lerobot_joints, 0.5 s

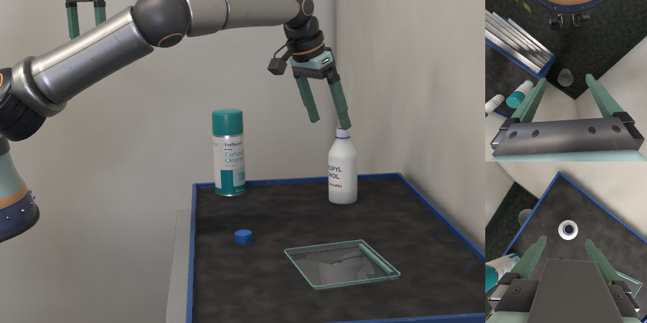R joints -41 128 30 63 -60 68 -170, 550 -513 170, 34 -7 -94, -24 -97 -1, 80. L joints 143 -1 -103 70 -36 97 -111, 344 -51 308, 0 0 -100, 0 100 0, 80. Torso joints 385. Camera -534 -1272 429, 72 65 -25, 67 -75 -4
{"right_j1.pos": -41.4, "right_j2.pos": 128.4, "right_j3.pos": 30.2, "right_j4.pos": 63.0, "right_j5.pos": -60.1, "right_j6.pos": 67.7, "right_j7.pos": -169.7, "right_grip.pos": 100, "left_j1.pos": 143.0, "left_j2.pos": -1.2, "left_j3.pos": -103.1, "left_j4.pos": 70.2, "left_j5.pos": -35.9, "left_j6.pos": 97.2, "left_j7.pos": -111.4, "left_grip.pos": 100, "t1.pos": 384.6}

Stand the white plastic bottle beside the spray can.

{"right_j1.pos": -45.5, "right_j2.pos": 128.0, "right_j3.pos": 30.1, "right_j4.pos": 62.3, "right_j5.pos": -60.0, "right_j6.pos": 63.8, "right_j7.pos": -170.3, "right_grip.pos": 100, "left_j1.pos": 143.0, "left_j2.pos": -1.3, "left_j3.pos": -103.1, "left_j4.pos": 70.1, "left_j5.pos": -35.9, "left_j6.pos": 97.3, "left_j7.pos": -111.4, "left_grip.pos": 100, "t1.pos": 384.6}
